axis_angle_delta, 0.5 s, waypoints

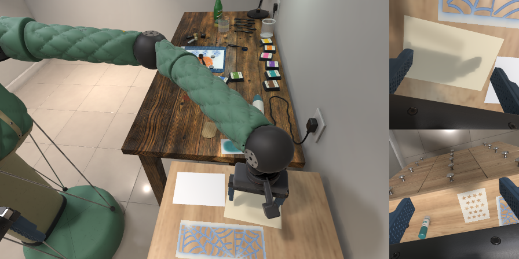R 589 -352 1118, 0 0 -100, 0 100 0, 110. L 947 -98 918, 0 0 -100, -100 10 0, 100. Camera 867 -366 1456, -14 67 -73, 99 14 -6

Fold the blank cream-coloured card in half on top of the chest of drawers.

right position: 0.0 0.0 0.0; rotation: -0.80 -0.57 0.15 0.1
left position: 2.1 1.0 -2.3; rotation: -0.60 -0.17 0.79 0.7; gripper: 9.5
